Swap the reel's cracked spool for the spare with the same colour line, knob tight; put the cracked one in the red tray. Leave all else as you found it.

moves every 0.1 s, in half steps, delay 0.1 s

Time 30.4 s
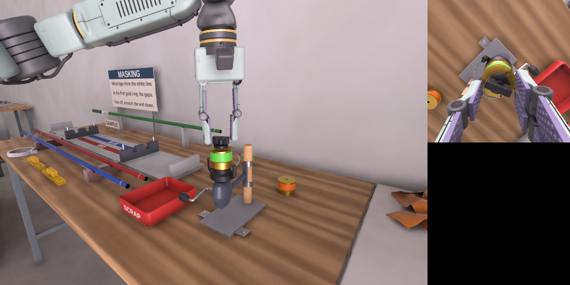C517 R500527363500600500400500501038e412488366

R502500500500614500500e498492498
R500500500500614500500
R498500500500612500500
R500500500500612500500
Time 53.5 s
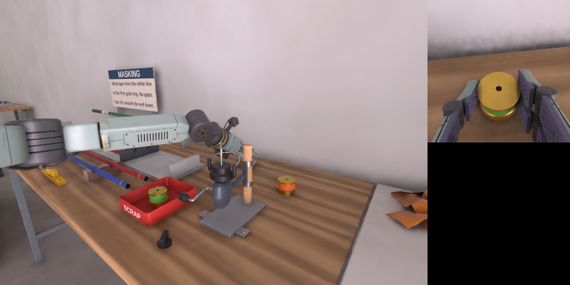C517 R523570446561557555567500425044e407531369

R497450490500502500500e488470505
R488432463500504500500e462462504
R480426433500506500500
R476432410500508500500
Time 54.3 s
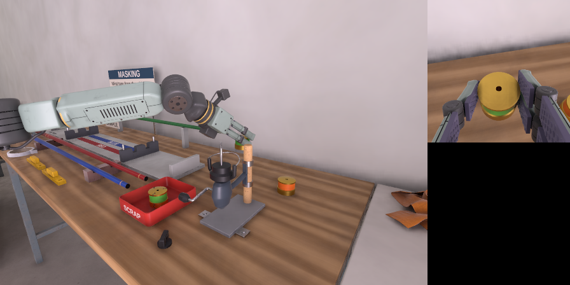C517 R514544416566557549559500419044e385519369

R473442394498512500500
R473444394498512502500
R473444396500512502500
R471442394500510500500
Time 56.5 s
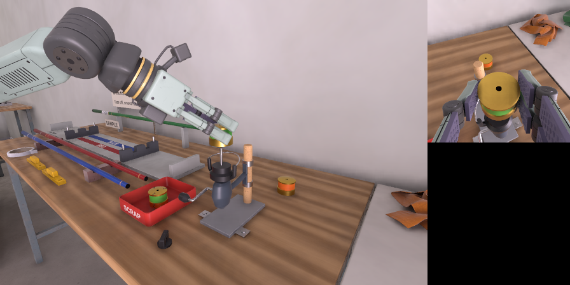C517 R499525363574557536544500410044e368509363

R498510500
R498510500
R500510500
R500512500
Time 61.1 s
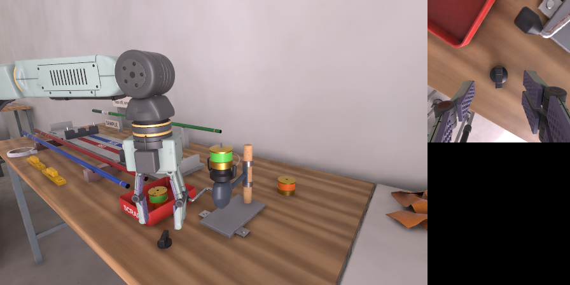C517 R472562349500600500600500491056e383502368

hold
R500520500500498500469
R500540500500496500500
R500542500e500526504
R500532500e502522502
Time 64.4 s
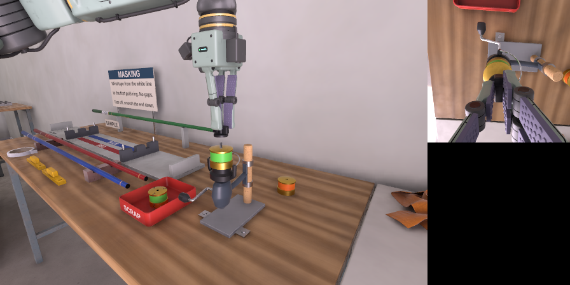C517 R500522363500600500559500581009e411476362

hold
hold
hold
R498502500
R498504500
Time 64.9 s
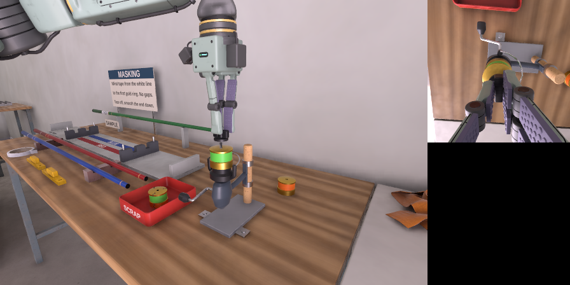C517 R500524363500600500558500581009e411477362

R500506500
R500510500
R500512500
R500512500
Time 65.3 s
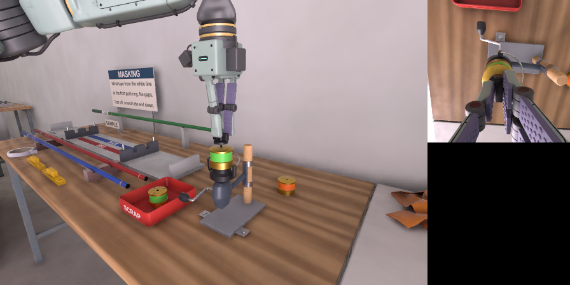C517 R500525363500600500559500581009e410478363

R500510500
R500506500
R500500500
hold
hold
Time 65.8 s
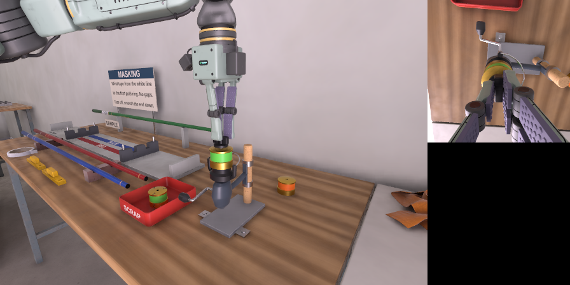C517 R500527363500600500559500581009e410478363

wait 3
R500500500500524500500
R500500500500550500500
R500500498500576500500
R500500498500596500500
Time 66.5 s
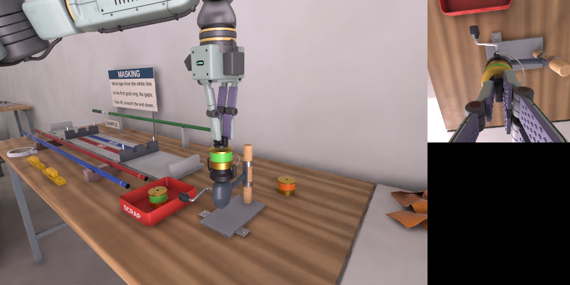C517 R500527363500600500577500563009e411480364

R498500498500606500500
R498500498500610500500
R498500498500608500500
R498500498500610500500
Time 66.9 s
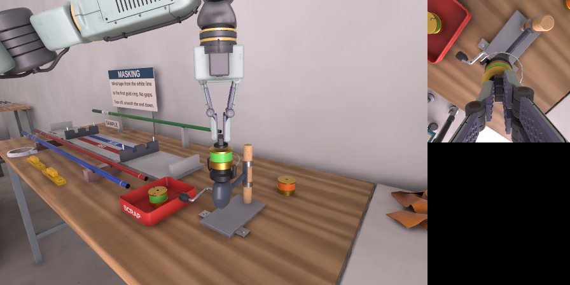C517 R500527363500600500598500479009e412486366

R498500498500610500500e500506502
R496500498500608500500
R496500498500610500500e500506502
R496500498500610500500e496492498
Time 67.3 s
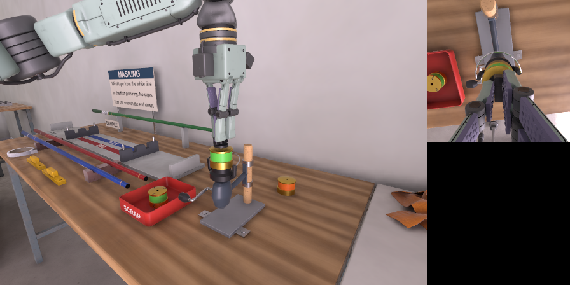C517 R500527363500600500559500419009e412488366

R496500500500610500500
R496500500500608502500e502506502
R496500500502610502500e498494498
R496500500502608500500
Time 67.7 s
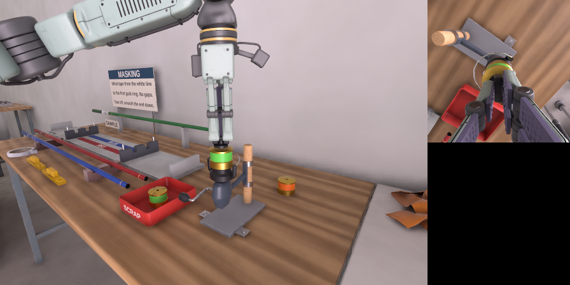C517 R500527363500600500480500402009e412488366

R496500502500608500500e500506502
R496500502500610502500e498490498
R496500502502610502500
R498500502502608500500e502506502
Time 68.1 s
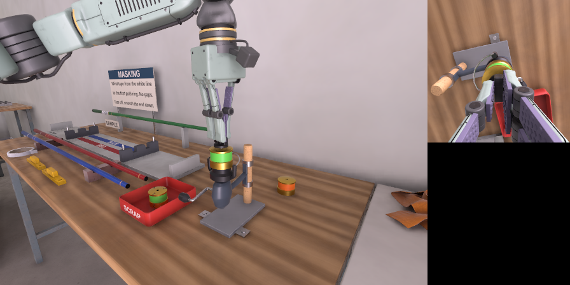C517 R500527363500600500410500457009e412488366

R498500502500608500500e498494498
R498500502502608502500
R498500502502610500500e502502500
R500500502500610500500e498492498
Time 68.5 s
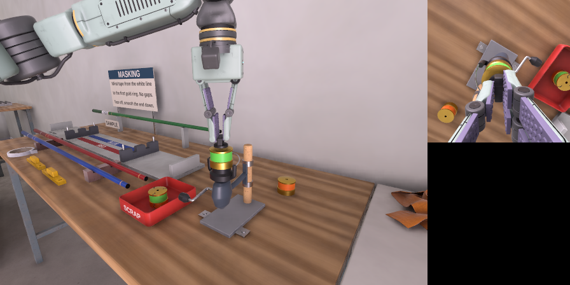C517 R500527363500600500404500528009e412488366

R500500502502606500500
R500500502502608500500
R500500502500610500500
R500500502500602500500
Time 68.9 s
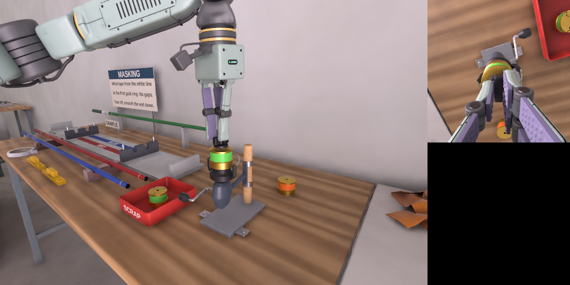C517 R500527363500600500464500593009e413491367

R502500500502564500500
hold
hold
hold
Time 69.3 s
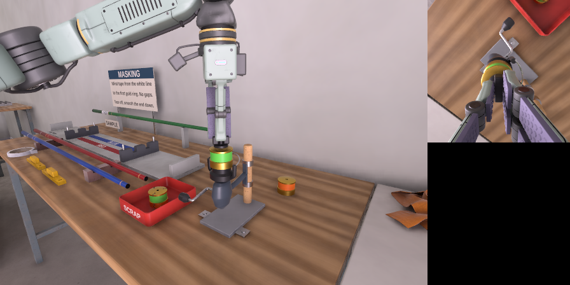C517 R500527363500600500492500600009e414492367

R502500500500494500528
R502500500500484498500
R500500500500464498500
R498502500500442500500
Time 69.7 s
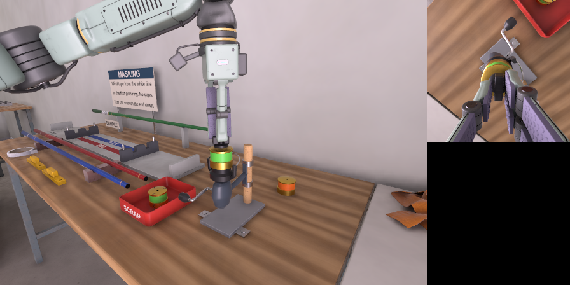C517 R500527363500600500483500599018e413492367

R500500500500416500500
R500500500500398500500
R500500500498390500500e493470492
R500500500498388500500
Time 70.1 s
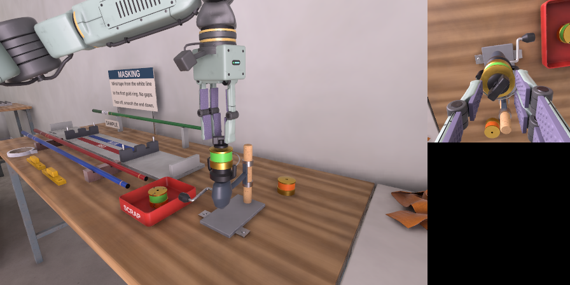C517 R500527363500600500419500558038e412486366

R500500500500388500500
R500500500500386500500
R500500500500386500500
R500500500500386500500
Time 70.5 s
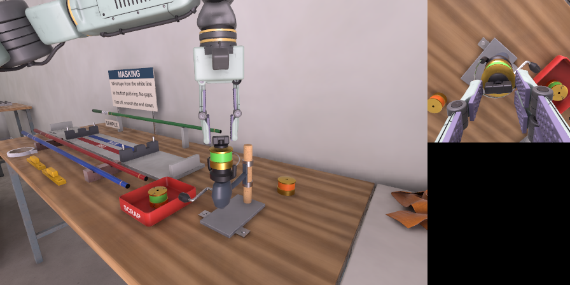C517 R500527363500600500401500487038e411482364

R500498500500388500500e498492496
R500498500500386500500
R500500500500388498500e498504502
R500500500500388498500e498506504
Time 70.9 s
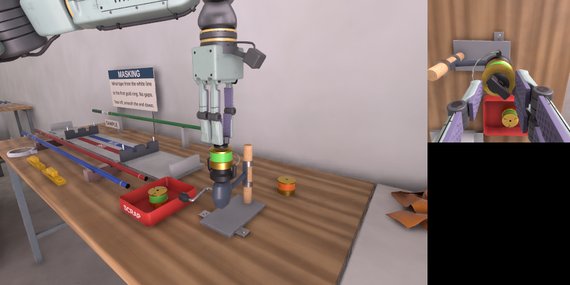C517 R500527363499600500445500416038e411478363

R500502500498388500500e500504502
R500500500500386500500e502500500
R500500500500388500500
R500500500500388500500e500500500
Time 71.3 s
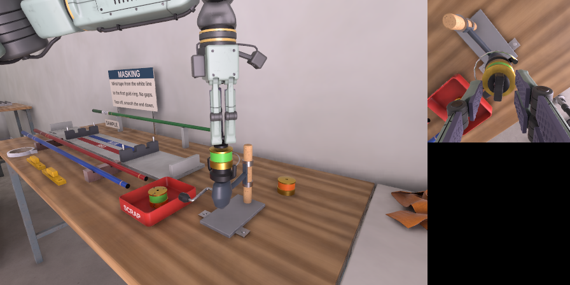C517 R500527363500600500528500404038e410479363

R500500500500388500500
R500500500500386500500e500506502
R500498500500388500500
R500500500498386500500e500504502
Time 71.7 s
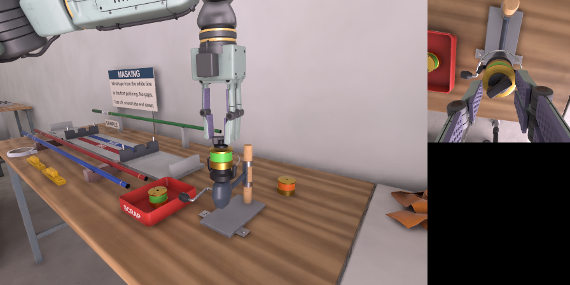C517 R500527363500600500591500458038e410478363

R500500502500386500500e500506502
R500502500500388500500e500500500
R500500500500386500500e500500500
R500498500500386500500
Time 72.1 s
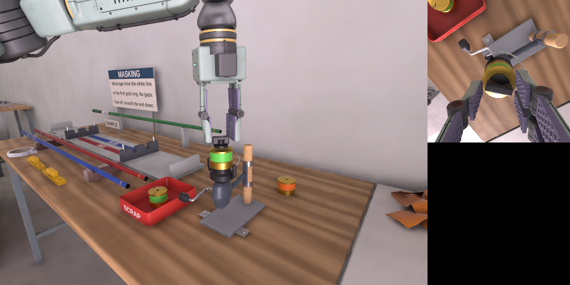C517 R500527363500600500591500541038e410478363

R500500500500388500500e497478490
R500500500500396500500
R500500500500434500500
R500500500500478500500
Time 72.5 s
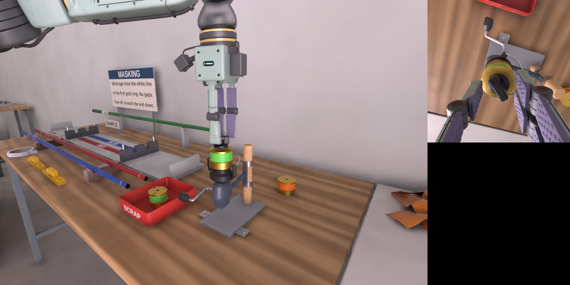C517 R500527363500600500535500594038e410474361

hold
hold
R500500500500504500470
R500500500500508500500
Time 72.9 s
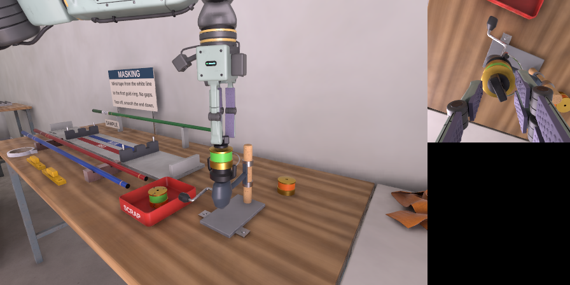C517 R500527363500600500532500595037e410473361

R500500500500514500500
R500500500500524500500
R500500500500544500500
R498500498500564500500
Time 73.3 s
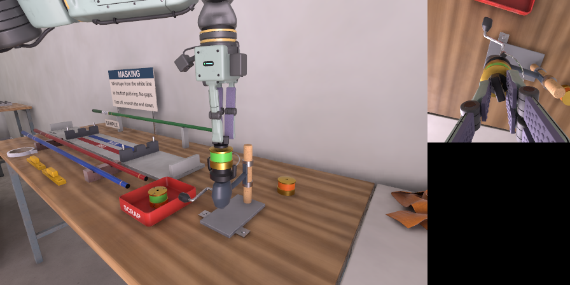C517 R500527363500600500545500589013e410474361

R500498500500588500500
R500498500500602500500
R500498500500610500500
R500498500500610500500e507532512
